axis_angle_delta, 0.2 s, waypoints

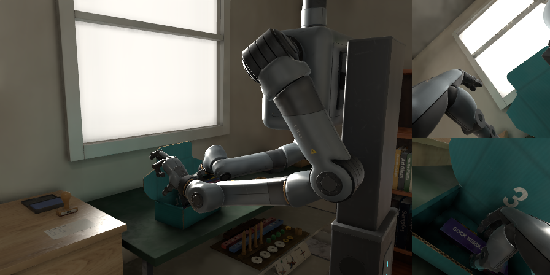R 501 -4 848, 1 0 -100, 100 5 1, 46, tips 17 15 124, 26 78 125, 6 78 124, -13 40 66. L 454 192 1015, 92 -7 -39, -39 4 -92, 96, tips 17 13 122, 29 -104 124, 6 -107 125, -13 -41 67. Base. Camera -291 869 1296, 63 -76 -16, -77 -63 0

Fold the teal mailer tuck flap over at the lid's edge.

right position: -0.3 -0.5 4.3; rotation: 0.14 0.72 -0.68 0.8; gripper: 4.7; thumb: 0.0 -0.1 0.0; index: 0.0 0.0 0.0; middle: 0.0 0.0 0.0; ring: 0.0 0.0 0.0
left position: 0.0 0.0 0.0; thumb: 0.0 -0.1 0.0; index: 0.0 -0.2 0.0; middle: 0.0 0.0 0.0; ring: 0.0 0.0 0.0
base: 0.0 0.0 0.0
